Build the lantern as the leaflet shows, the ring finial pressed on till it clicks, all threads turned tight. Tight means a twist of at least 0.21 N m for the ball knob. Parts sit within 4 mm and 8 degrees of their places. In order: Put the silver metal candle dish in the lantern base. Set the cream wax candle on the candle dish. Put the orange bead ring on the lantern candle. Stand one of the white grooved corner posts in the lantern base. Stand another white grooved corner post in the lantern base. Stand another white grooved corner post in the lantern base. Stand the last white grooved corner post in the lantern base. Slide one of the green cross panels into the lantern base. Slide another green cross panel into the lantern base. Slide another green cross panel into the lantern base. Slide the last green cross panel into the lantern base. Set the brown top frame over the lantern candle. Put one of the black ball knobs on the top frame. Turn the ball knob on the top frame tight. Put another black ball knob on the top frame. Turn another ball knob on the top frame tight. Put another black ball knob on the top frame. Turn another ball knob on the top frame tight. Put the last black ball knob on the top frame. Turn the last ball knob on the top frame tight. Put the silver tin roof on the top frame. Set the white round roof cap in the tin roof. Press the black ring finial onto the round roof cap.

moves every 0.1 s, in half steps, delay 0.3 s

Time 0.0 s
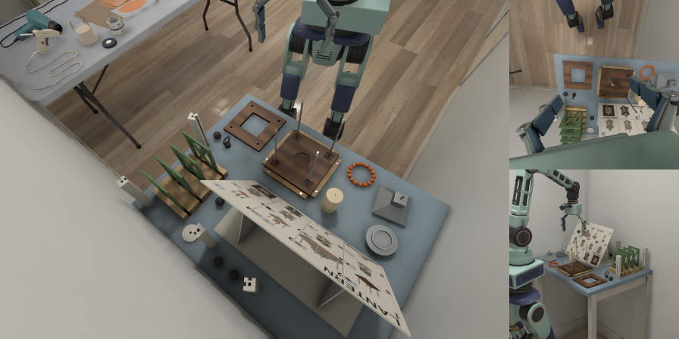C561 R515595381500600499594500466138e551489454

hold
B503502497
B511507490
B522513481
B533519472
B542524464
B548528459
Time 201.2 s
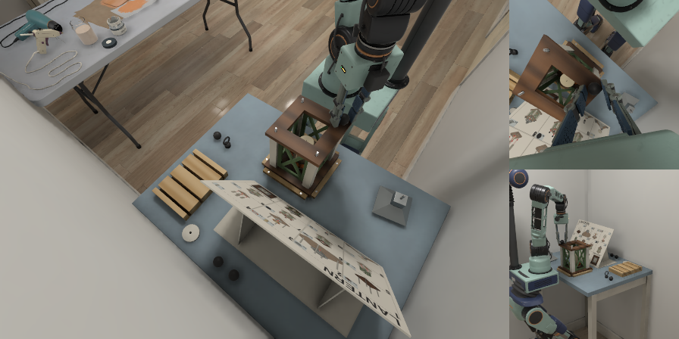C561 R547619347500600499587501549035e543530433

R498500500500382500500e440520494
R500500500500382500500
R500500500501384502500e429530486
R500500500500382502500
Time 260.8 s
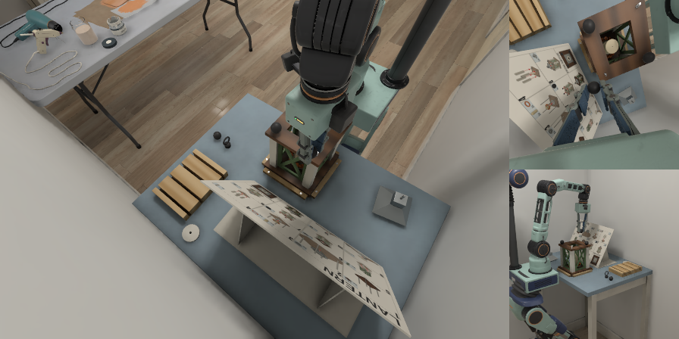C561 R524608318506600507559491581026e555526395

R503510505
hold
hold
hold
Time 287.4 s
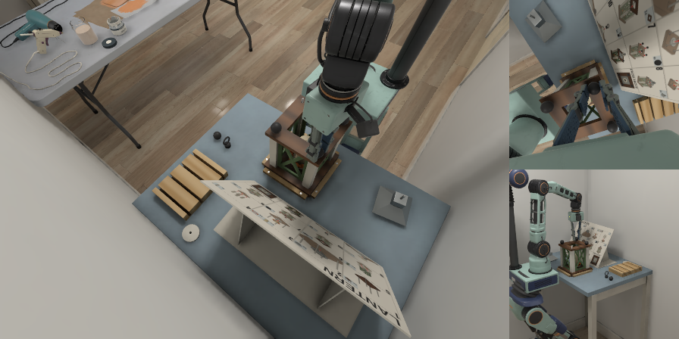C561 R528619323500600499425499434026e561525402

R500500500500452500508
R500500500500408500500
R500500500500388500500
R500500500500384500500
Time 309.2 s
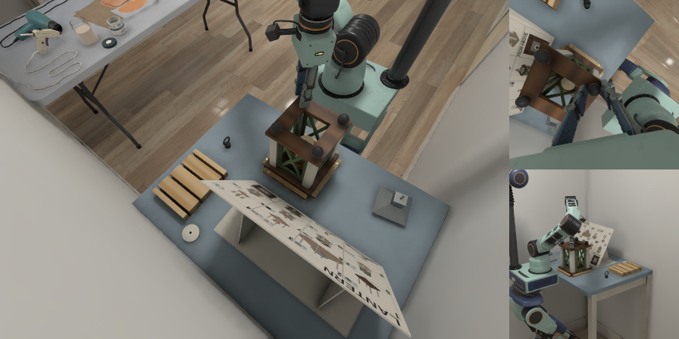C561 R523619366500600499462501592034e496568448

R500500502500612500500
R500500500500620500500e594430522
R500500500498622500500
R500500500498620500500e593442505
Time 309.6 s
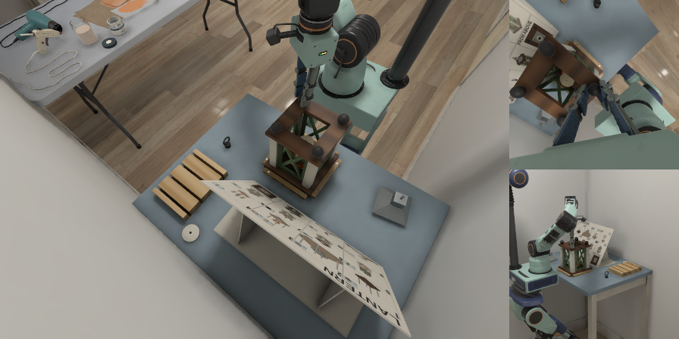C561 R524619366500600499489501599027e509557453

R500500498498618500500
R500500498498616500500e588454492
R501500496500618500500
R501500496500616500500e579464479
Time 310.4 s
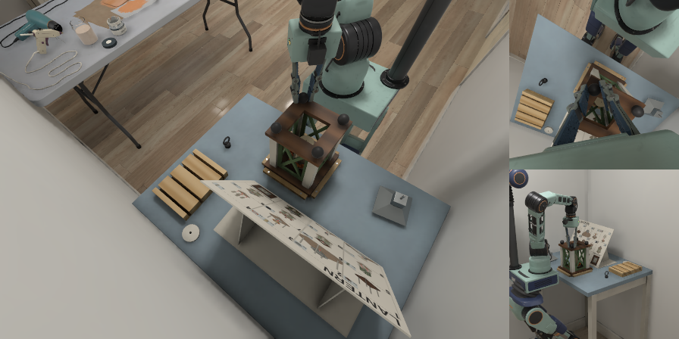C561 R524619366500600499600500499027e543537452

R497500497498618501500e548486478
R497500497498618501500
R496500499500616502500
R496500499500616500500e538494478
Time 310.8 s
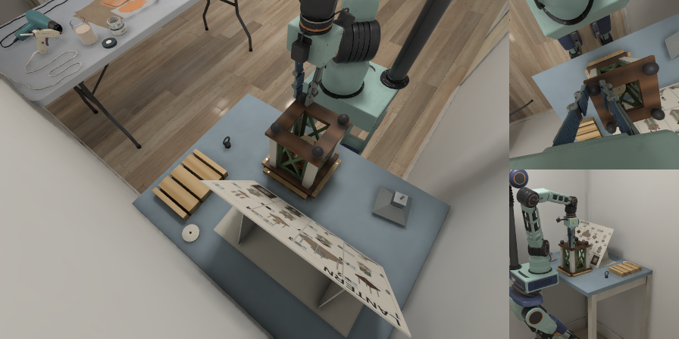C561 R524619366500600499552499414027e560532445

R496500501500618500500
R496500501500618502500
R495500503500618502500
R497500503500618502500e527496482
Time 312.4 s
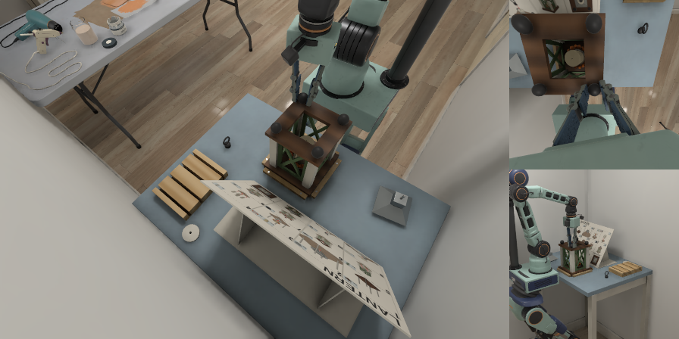C561 R523619365500600499404500528028e577529433

R498500500500382500500
R500500500500382500500e466506523
R500500500500384500500
R500500500500382502500
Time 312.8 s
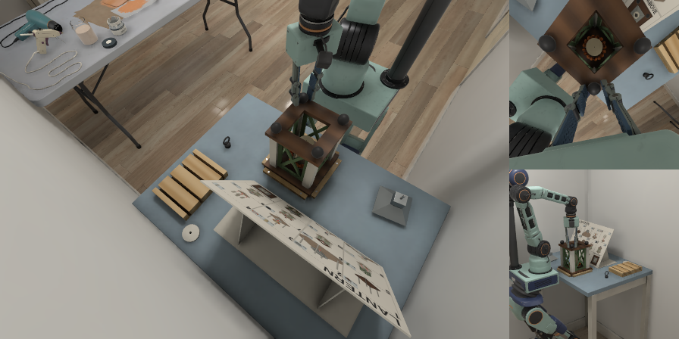C561 R523619366500600499419499442034e571529438

R500498500500382502500e460508523
R500500500502382500500
R498500500502382500500e452512522
R500500500502382500500
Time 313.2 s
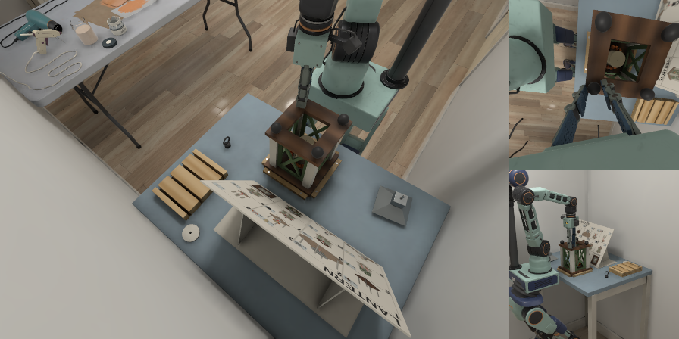C561 R524619366499600498494498400034e563531444

R500500502500384500500e445518526
R500500500500382500500
R498500500500382500500e431524523
R500500500502384500500
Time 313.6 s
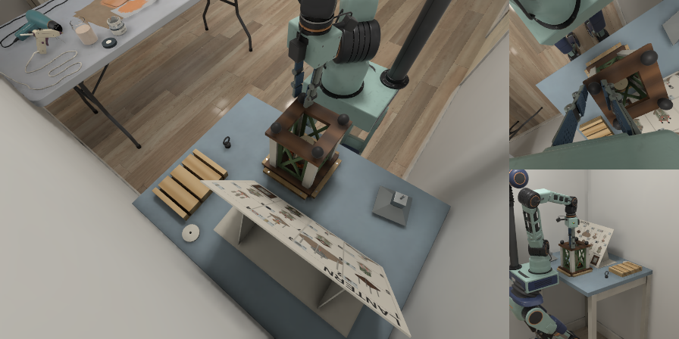C561 R524619366500600499574499432034e552534449

R500500500501384502500e422536517
R500500500500382502500
R498500500500382500500e409548510
R498500500502382500500
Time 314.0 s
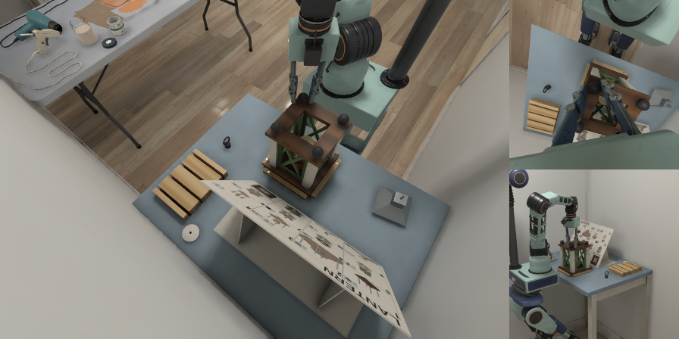C561 R524619366499600499599501515034e537540453

R499500498502384500500e407556493
R500500500501384502500
R500500500501384502500e410566481
R500500500502382500500
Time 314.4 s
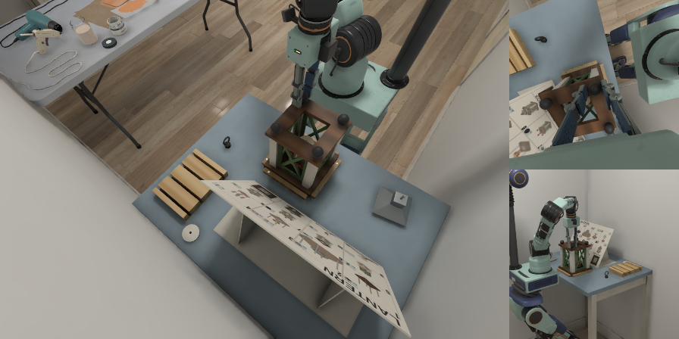C561 R523619366500600499549501587034e516552454

R499500498502382500500
R500500500502400500466e454538477
R500500500500484500500
R502500500500572500500
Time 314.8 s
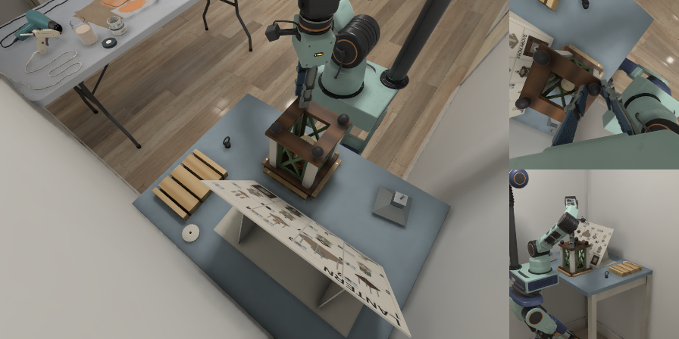C561 R523619366500600499463501593034e498567449

R501500502500610500500e587428531
R501500502500620500500
R502500500500620500500e594432518
R502500500498618500500
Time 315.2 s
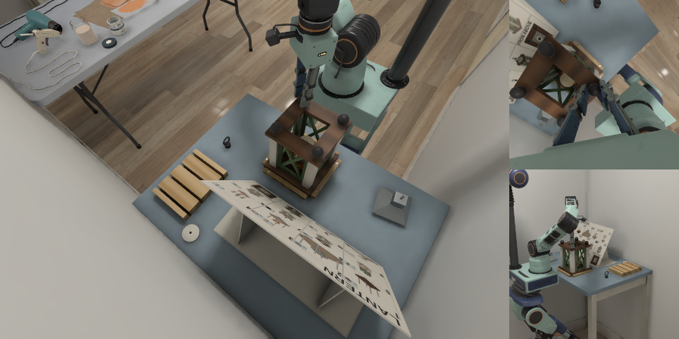C561 R523619366500600499490501599027e507558452

R502500499498618500500e592444501
R502500499500620500500
R501500496498618500500e585456487
R501500496498616500500
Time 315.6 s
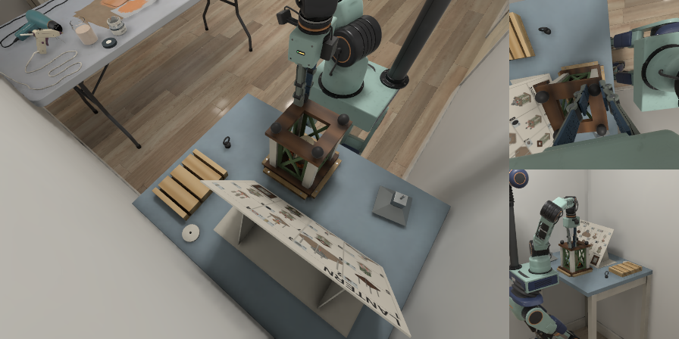C561 R523619366500600499572501569027e528545455

R499500496498616500500e575468478
R499500496500618500500
R497500495498618500500e563478476
R497500497498616500500
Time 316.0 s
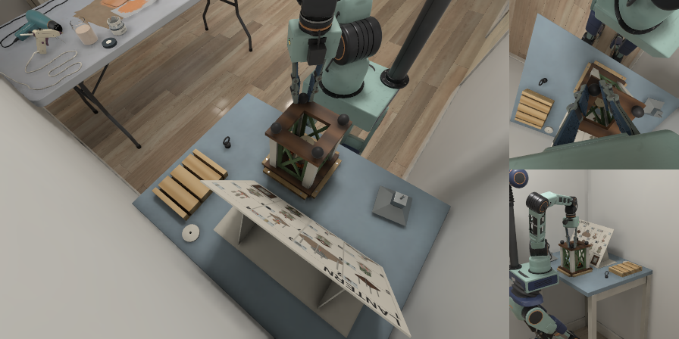C561 R524619366500600499599500488027e546536451

R497500497498618500500e553486477
R497500497500618502500
R494500499500618502500
R494500499500618502500e538492480
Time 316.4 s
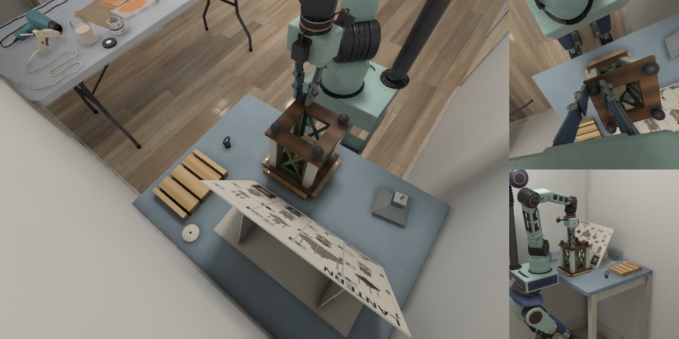C561 R524619366500600499552499415027e559532445

R494500501500618502500
R493500503500618502500
R495500503500618502500
R497500503500618502500e529496482
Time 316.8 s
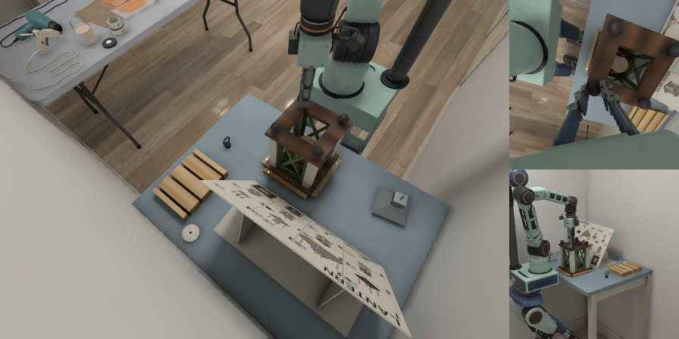C561 R524619365500600499466499406027e568530440

R497502503500618502500
R499502506500616502500
R499500506502618500500e524500485
R501500506502608500500e510502494
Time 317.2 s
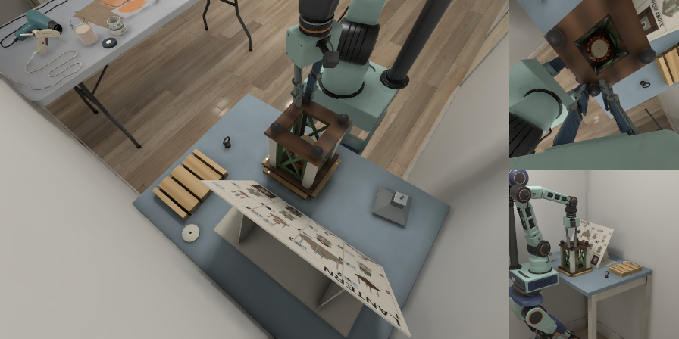C561 R524619365500600498405499468027e574528435

R501500506502566500500
R503500507502524500500
hold
hold
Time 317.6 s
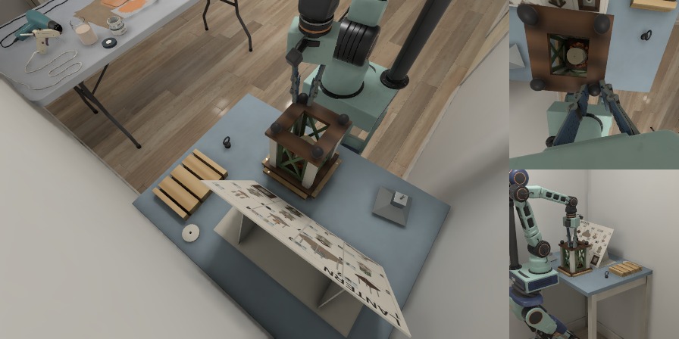C561 R523619365499600498408500539027e578529433

R503500507502448500510
R503500507502398500507e474502523
R501500504502382500500
R500500500500382500500
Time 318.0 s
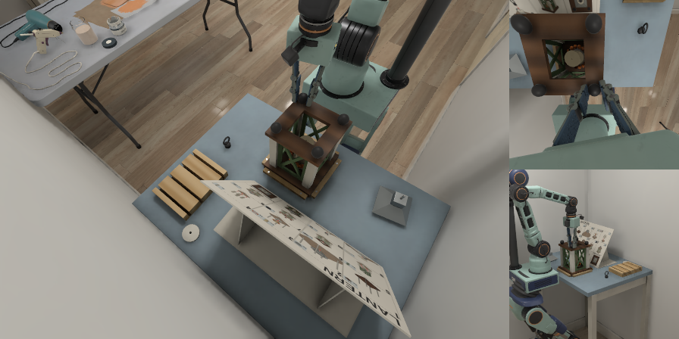C561 R523619365499600499404500527029e577529433

R500500500500382500500e468506523
R498500500500382500500
R498500500500382500500
R500498500502384500500e462508524
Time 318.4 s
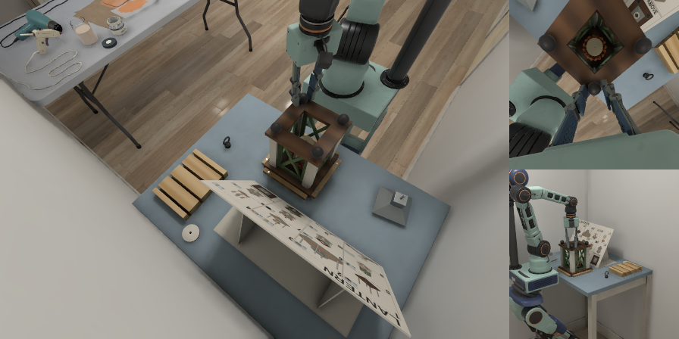C561 R524619366499600499418499442034e570529439

R502498500502382500500
R500500500500382500500
R500500500500382500500e453512526
R498500500500382500500
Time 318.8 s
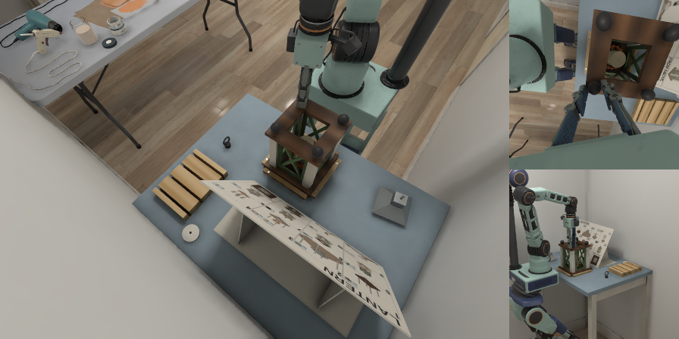C561 R524619366500600499494499400034e562531444

R498500500500384500500e441518525
R500500500501384502500
R500500500500382502500e431528523
R500500500502384500500
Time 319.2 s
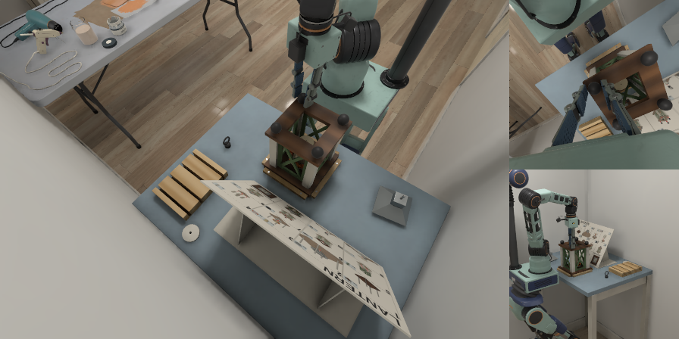C561 R523619366500600499574499433034e551534449

R498500500502384500500e418536516
R500500500502384500500
R498500500500382500500e407550509
R498500500500384500500
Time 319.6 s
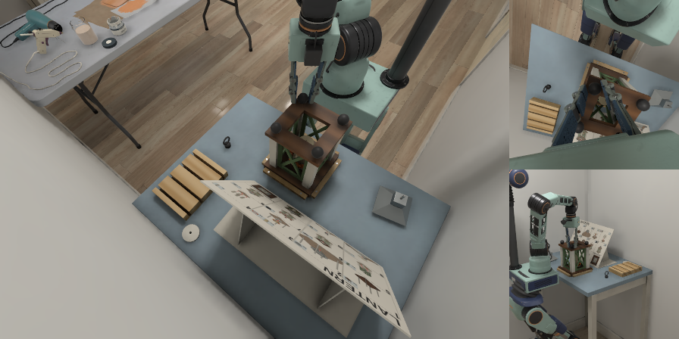C561 R524619366500600499599501515034e535541454

R500500500501382502500e405560492
R500500500501382502500
R500500500502382500500e409568477
R500500500502384500500
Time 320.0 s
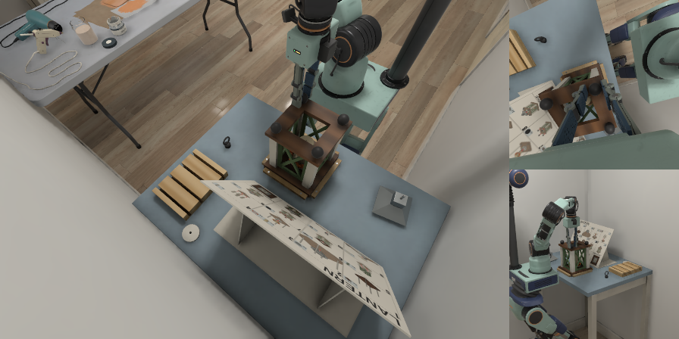C561 R524619366500600499550501587034e515553454

R499500498501384502500
R500500500501398502466e467530482
R500500500502482500500
R502500500500572498500
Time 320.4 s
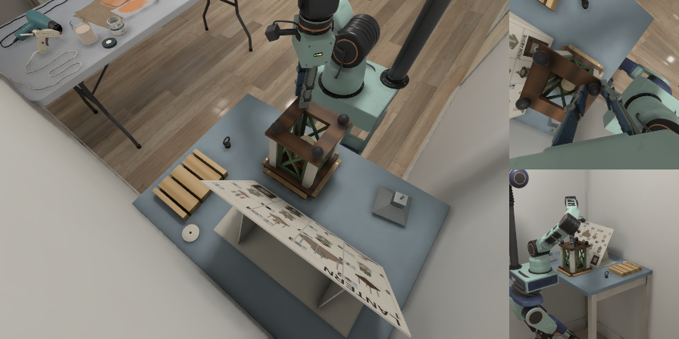C561 R523619366499600499463501593034e496568448

R500500502500612500500
R501500502498618500500e595428526
R502500500498618500500
R502500500498620500500e595440508
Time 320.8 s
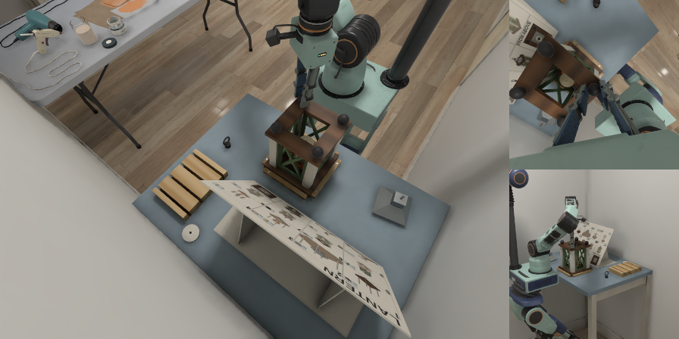C561 R523619366500600499491501600027e508558452

R502500499500618500500
R500500498500618500500e590452492
R500500498498618500500
R500500498498618500500e580462484
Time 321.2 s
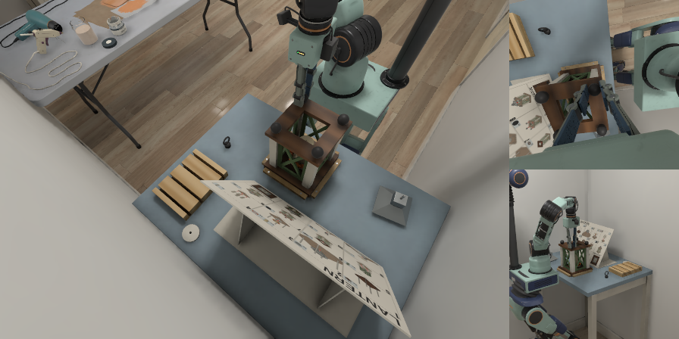C561 R523619366500600499572501569027e528544454

R501500496500616500500
R499500496500616500500e569472475
R499500498498616500500
R497500497498618500500e557482476
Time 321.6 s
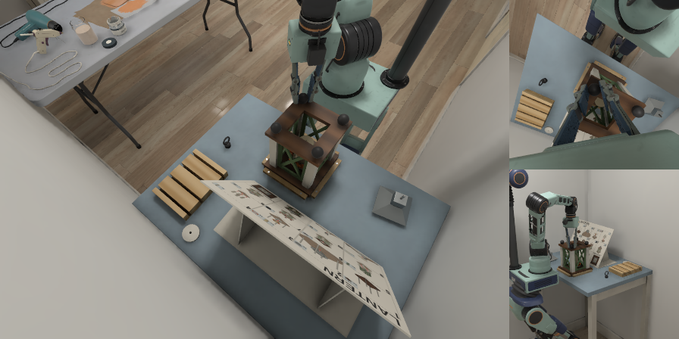C561 R524619366500600499599500486027e546536451

R497500497498618500500
R497500497500616500500
R496500499500616502500e542490479
R496500499500618502500
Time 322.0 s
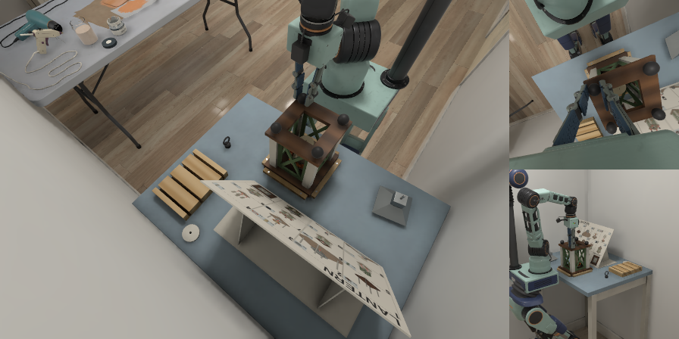C561 R524619366500600499561499421027e556533447

R496500501500618502500
R496500501500618502500e533496481
R495500503500618502500
R497500503500618500500
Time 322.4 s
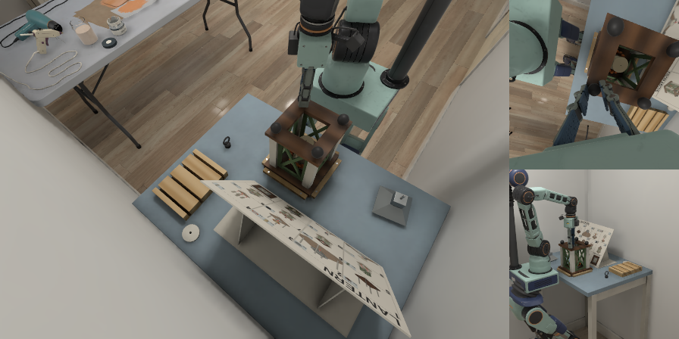C561 R524619365500600499466499406027e568530440

R497500503500616500500
R499500506500618500500e526498484
R499500506502618500500
R501500506502610500500e512500493
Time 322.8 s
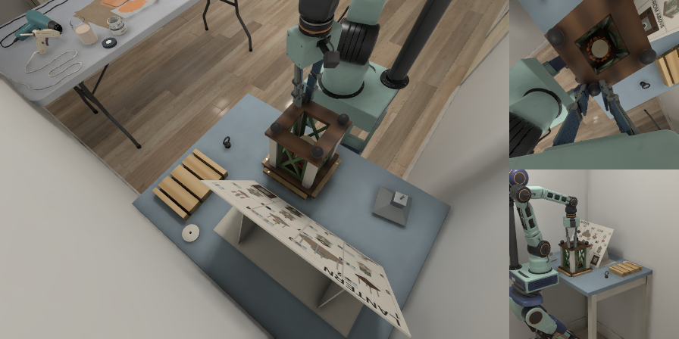C561 R524619365500600499410499457027e573529436

R501500506502568500500
R501500506502524500500
hold
hold
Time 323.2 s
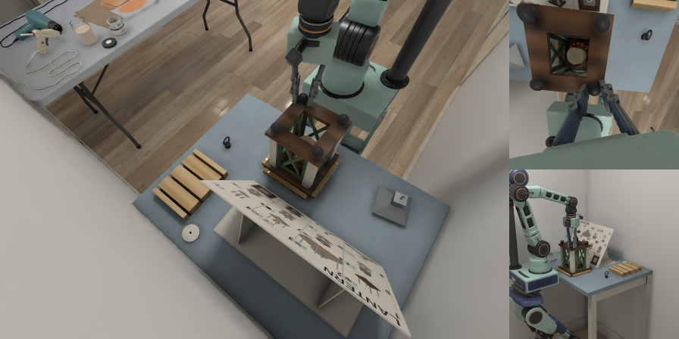C561 R523619365499600498408500540027e578528433

R503500505502448500510e486502515
R503500505502400500507
R501500506502380500500
R501500506502380500500e470504524
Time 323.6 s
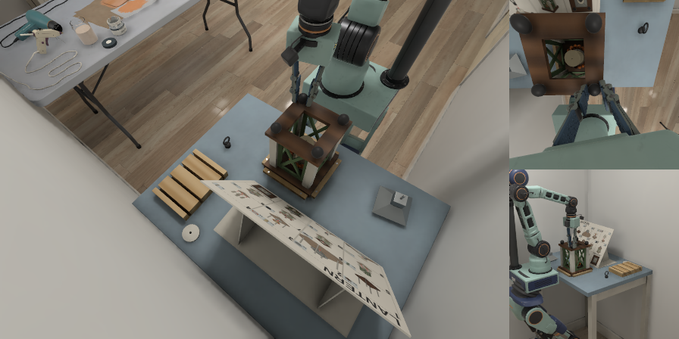C561 R523619365499600498404500528027e577529434

R499500506501378502500
R500500502500378502500
R500500500500380500500e464506522
R500500500502384500500
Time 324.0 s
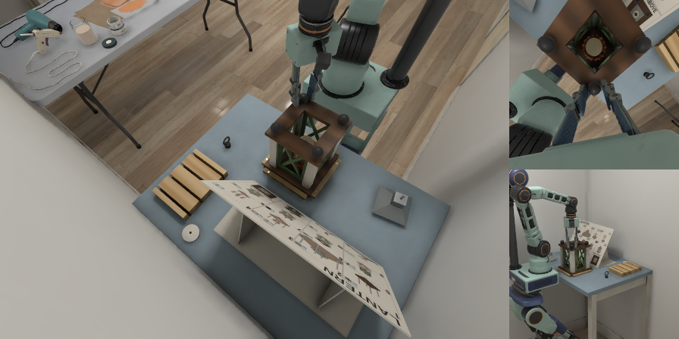C561 R523620366499600499418499443034e571529439

R500500500502382500500e458508523
R500500500500382500500
R498498500500382500500e451514526
R500500500502384500500
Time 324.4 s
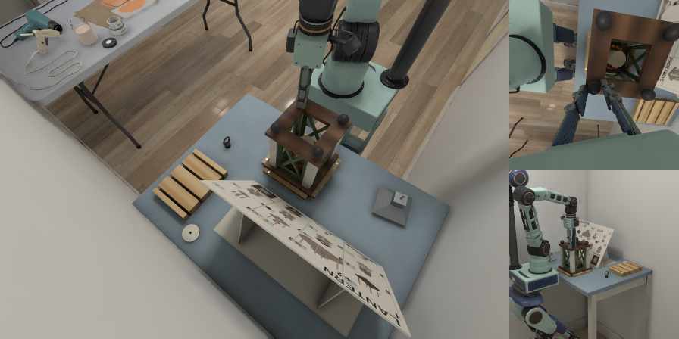C561 R523620366499600499483499402034e565530442

R500500500502384500500e443518524
R500500500500382500500
R498500500500382500500e431526525
R500500500500384502500
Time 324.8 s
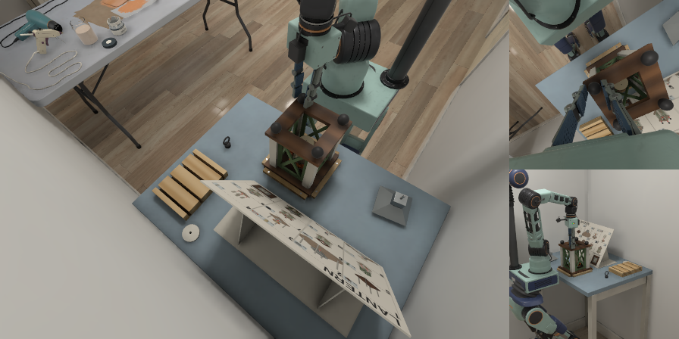C561 R524620366500600499574500433034e551534449

R500500500500382502500e420536518
R500500500502384500500
R498500500502384500500e411546504
R498500500501384502500e405556501
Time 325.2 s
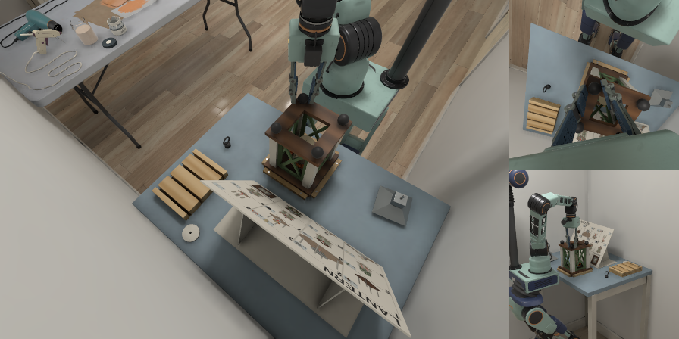C561 R524620366500600498599501517034e535541454

R498500500501384502500
R500500498502384500500e409564485
R500500500502382500500
R498500500502384500500e414570472
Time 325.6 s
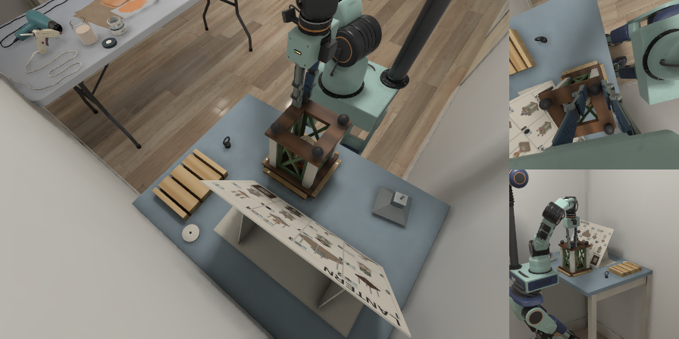C561 R523620366499600499559501581034e520550455

R500500500502384500500e429560469
R500500498502400500466e467528482
R502500500500482500500
R502500500500572500500
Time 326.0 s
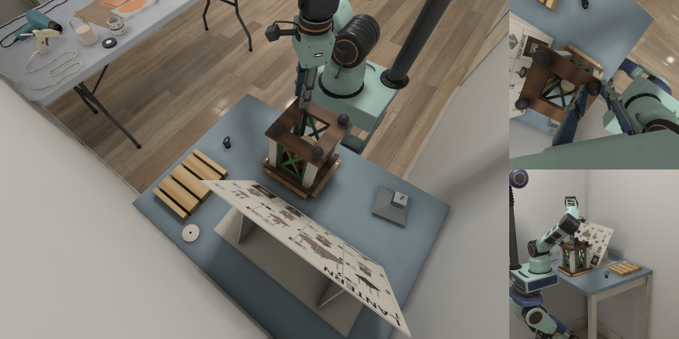C561 R523620366500600499463501593034e497567449

R500500502500612500500
R501500502500620500500e596424527
R502500500500618500500
R502500500500620500500e595438508
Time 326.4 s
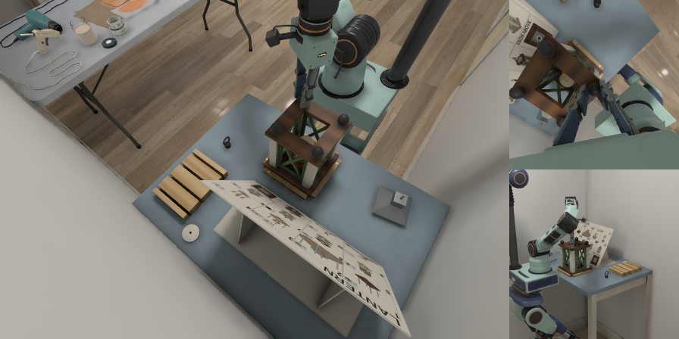C561 R523620366500600499491501600027e508558453

R502500499498618500500
R502500499498616500500e590452492
R500500498500618500500
R500500498500618500500e580462482
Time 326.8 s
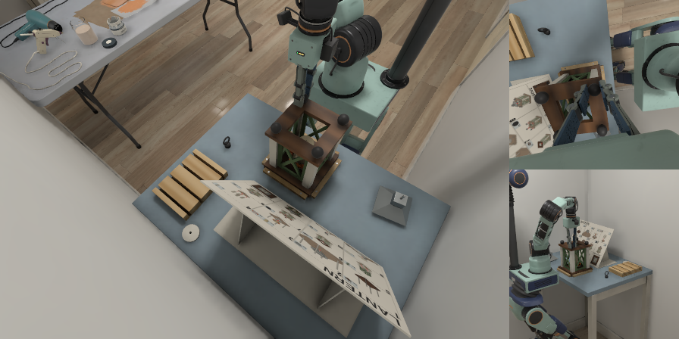C561 R523620366500600499572501569026e528545454

R501500496498616500500
R499500496498616500500e567474477
R499500496498616500500
R497500497498618500500e557482476
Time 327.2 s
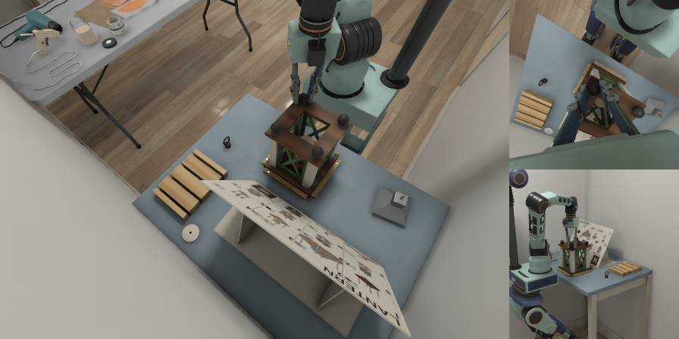C561 R524620366500600499599500487026e547536451

R497500497498618500500
R497500497500616500500e545488475
R496500499500616500500
R496500501500618502500
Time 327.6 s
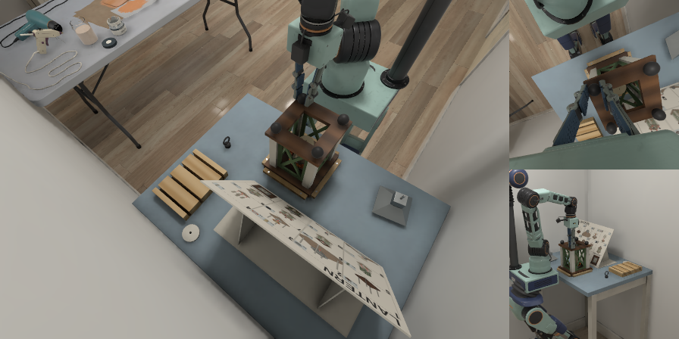C561 R524620366500600499552499414026e559532445

R496500501500618502500e538492480
R496500501500618500500
R500500502500620500500
R500500502500620500500e529498482
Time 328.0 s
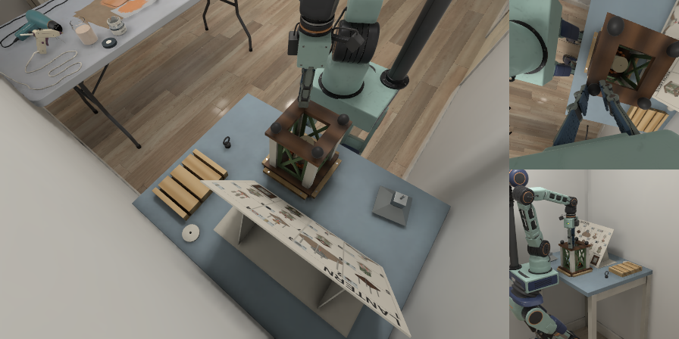C561 R524620365499600499467499406027e568530440

R500500500500620500500
R500500500500620500500
R500500500500618500500e522498485
R500500500500612500500e510500494
